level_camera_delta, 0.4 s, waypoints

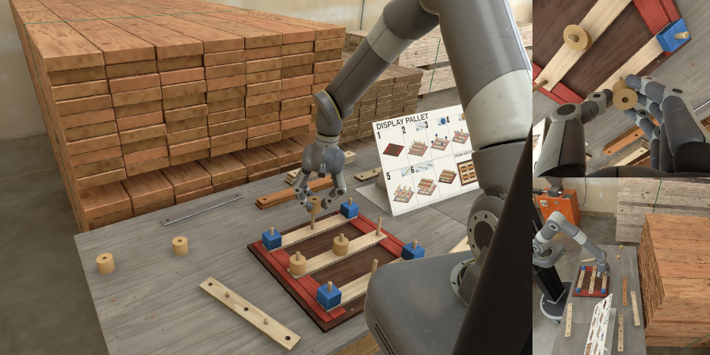R 140 578 920, -8 100 2, -97 -8 22, 34, tips 0 -25 175, 30 15 175, 0 32 180, -30 16 176. Base. Camera 701, 0 48 88, 100 0 0

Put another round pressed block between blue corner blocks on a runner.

R500509500500500500485t500513496i500500500m500477494r500500500 B500500500
